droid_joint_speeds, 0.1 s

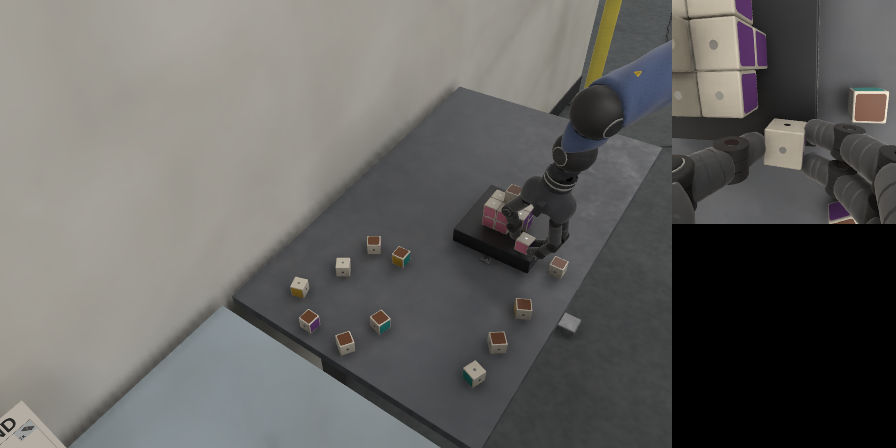R joints 128 46 -132 128 -60 1 -22, 656 -263 87, 20 3 -98, -97 -12 -20, 28, tips 0 -26 176, 15 25 178, -15 25 178. Torso joints 574. Base. Camera 199 556 1013, 59 -41 -70, -64 -77 -8

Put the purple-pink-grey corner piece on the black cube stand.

[-0.08, 0.09, 0.09, -0.02, -0.05, -0.02, -0.23, 0.91, 0.000, 0.000, 0.000, 0.000, 0.000, 0.000, 0.000, 0.000, 0.000, 0.001, 0.000, 0.000, 0.00]
